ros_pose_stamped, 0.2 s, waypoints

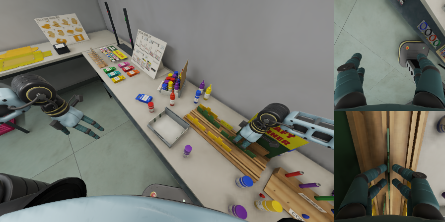R 406 -314 67, 0 0 -100, -75 66 0, 10, tips 19 -12 132, 19 13 131, -19 13 131, -19 -13 131. L 299 388 181, 0 0 -100, 0 -100 0, 112, tips 19 66 131, 19 -66 131, -19 -66 131, -19 66 131. Base. Camera 127 12 595, 62 9 -78, 15 -99 0
right_pose: {position: {x: 0.4060, y: -0.3141, z: 0.0671}, orientation: {x: 0.412, y: -0.911, z: -0.002, w: 0.001}}
right_gripper: {position: 0.0096}
right_thumb: {thumb_x: 0.0186, thumb_y: -0.0124, thumb_z: 0.1317}
right_index: {index_x: 0.0186, index_y: 0.0134, index_z: 0.1312}
right_middle: {middle_x: -0.0186, middle_y: 0.0134, middle_z: 0.1312}
right_ring: {ring_x: -0.0186, ring_y: -0.0133, ring_z: 0.1312}
left_pose: {position: {x: 0.2987, y: 0.3877, z: 0.1809}, orientation: {x: 1.000, y: 0.000, z: -0.001, w: 0.001}}
left_gripper: {position: 0.1117}
left_thumb: {thumb_x: 0.0186, thumb_y: 0.0661, thumb_z: 0.1310}
left_index: {index_x: 0.0186, index_y: -0.0661, index_z: 0.1310}
left_middle: {middle_x: -0.0186, middle_y: -0.0661, middle_z: 0.1310}
left_ring: {ring_x: -0.0186, ring_y: 0.0661, ring_z: 0.1310}
base: {forward: 0.0000, left: 0.0000, turn_left: 0.000}

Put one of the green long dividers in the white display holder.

right_pose: {position: {x: 0.4071, y: -0.3148, z: 0.0662}, orientation: {x: 0.413, y: -0.911, z: -0.003, w: 0.001}}
right_gripper: {position: 0.0000}
right_thumb: {thumb_x: 0.0186, thumb_y: -0.0059, thumb_z: 0.1312}
right_index: {index_x: 0.0186, index_y: 0.0084, index_z: 0.1312}
right_middle: {middle_x: -0.0186, middle_y: 0.0084, middle_z: 0.1312}
right_ring: {ring_x: -0.0186, ring_y: -0.0084, ring_z: 0.1312}
left_pose: {position: {x: 0.2986, y: 0.3876, z: 0.1809}, orientation: {x: 1.000, y: 0.000, z: -0.001, w: 0.000}}
base: {forward: 0.0001, left: 0.0001, turn_left: 0.000}
